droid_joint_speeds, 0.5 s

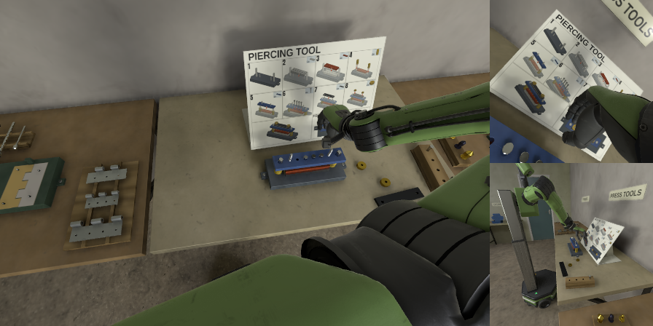R joints -47 101 122 -47 109, 430 -415 128, 16 -13 -98, 95 -25 19, 23, tips 15 28 124, 24 65 125, 6 66 125, -10 40 66. Torso joints 786. Base. Camera 112 -26 676, 48 -19 -86, -37 -93 0

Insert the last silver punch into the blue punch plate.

[0.02, 0.03, -1.02, 1.36, -0.01, 0.77, 0.000, 0.000, 0.000, 0.000, 0.000, 0.000, 0.000, 0.000, 0.000, 0.000, 0.000, 0.000, 0.000, 0.000, 0.000, 0.000]
